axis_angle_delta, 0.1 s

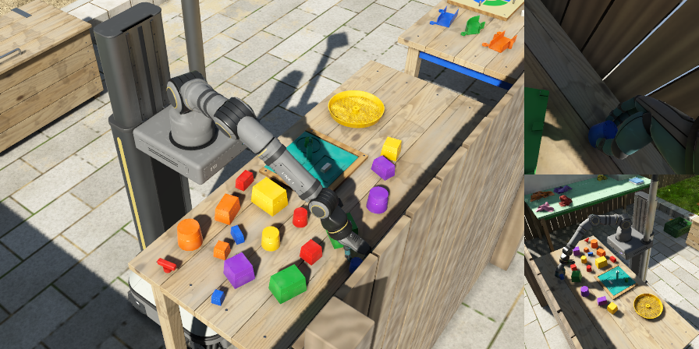R 671 -22 33, 0 0 -100, 99 14 0, 27, tips 13 21 104, 18 60 105, 4 61 105. Base. Camera 1118 -963 1335, -46 56 -69, 78 62 -2

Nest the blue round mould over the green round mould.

position: -0.6 1.0 4.7; rotation: -0.38 -0.90 -0.20 0.1; gripper: 1.2; thumb: 0.1 1.0 -0.2; index: -0.1 -0.6 -0.1; middle: -0.1 -0.4 -0.1
base: 0.0 0.0 0.0
